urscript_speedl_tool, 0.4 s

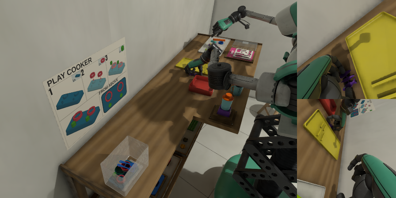R 462 504 1416, -47 82 32, -71 -13 -69, 40, tips 15 9 115, 15 84 116, 7 44 74, -10 41 66, -22 39 60. L 277 653 1125, 1 100 0, 91 -1 -42, 22, tips 16 -21 106, 17 -72 107, 6 -44 66, -10 -40 59, -21 -40 54. Base. Camera 650, 0 60 80, 100 0 0

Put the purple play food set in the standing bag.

speedl(in_tool([0.000, 0.000, 0.000, 0.00, 0.00, 0.00]), a=5) # right
rq_move(149) # right
set_thumb([0.000, 0.000, 0.000]) # right
set_index([0.000, 0.000, 0.000]) # right
set_middle([0.000, 0.000, 0.000]) # right
set_ring([0.000, 0.000, 0.000]) # right
set_little([0.000, 0.000, 0.000]) # right
speedl(in_tool([-0.001, 0.002, -0.013, 0.00, 0.00, 0.00]), a=5) # left
rq_move(235) # left
set_thumb([0.000, 0.000, 0.000]) # left
set_index([0.000, 0.000, 0.000]) # left
set_middle([0.000, -0.003, -0.001]) # left
set_ring([-0.002, -0.004, -0.002]) # left
set_little([-0.001, -0.002, -0.002]) # left
set_base([0.000, 0.000, 0.000])
